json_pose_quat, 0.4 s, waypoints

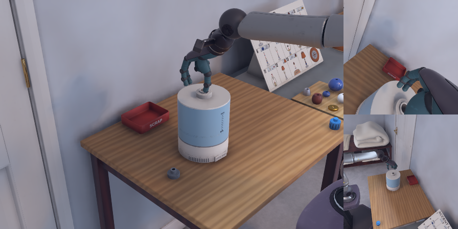R 542 102 251, 0 0 -100, 100 0 0, 55, tips 15 12 124, 24 81 125, 7 82 125, -10 40 66, -22 40 59. Base. Camera -273 967 867, 63 -59 -52, -69 -72 -2
{"arm": {"position": [0.542, 0.102, 0.251], "rotation": [0.002, -0.707, -0.707, -0.002], "gripper": 0.055, "thumb": [0.015, 0.012, 0.124], "index": [0.024, 0.081, 0.125], "middle": [0.007, 0.082, 0.125], "ring": [-0.010, 0.040, 0.066], "little": [-0.022, 0.040, 0.059]}, "base": [0.000, 0.000, 0.000]}

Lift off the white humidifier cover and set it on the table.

{"arm": {"position": [0.549, 0.063, 0.236], "rotation": [0.001, -0.708, -0.707, -0.001], "gripper": 0.056, "thumb": [0.015, 0.011, 0.124], "index": [0.024, 0.082, 0.125], "ring": [-0.010, 0.041, 0.066], "little": [-0.021, 0.040, 0.059]}}
